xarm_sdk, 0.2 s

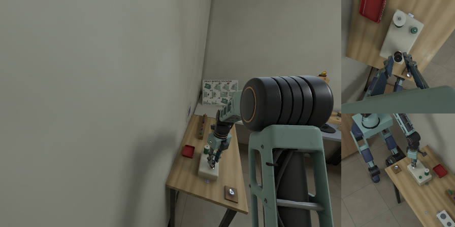R 526 91 121, 1 0 -100, 65 -76 0, 34. Camera 5 164 704, 81 28 -52, 32 -95 0
arm.set_servo_cartesian([526.3, 90.8, 121.4, 179.7, -0.5, 40.4])
arm.set_gripper_position(212)

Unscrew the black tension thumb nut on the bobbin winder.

arm.set_servo_cartesian([526.3, 90.5, 121.4, 179.7, -0.4, 40.5])
arm.set_gripper_position(96)
